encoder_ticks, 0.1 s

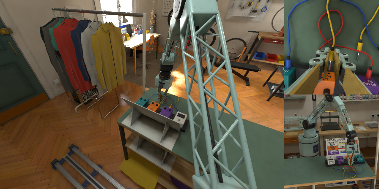R joints 16 47 101 0 32 -147, 793 -213 61, 0 0 -100, -75 -66 0, 11. Torso joints 155. Base. Camera 62 185 777, 75 -23 -62, -29 -96 0
2226,2582,3198,2048,2414,377,11,155,0,0,2048

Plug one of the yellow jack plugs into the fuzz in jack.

2223,2579,3205,2047,2409,380,6,155,0,0,2048
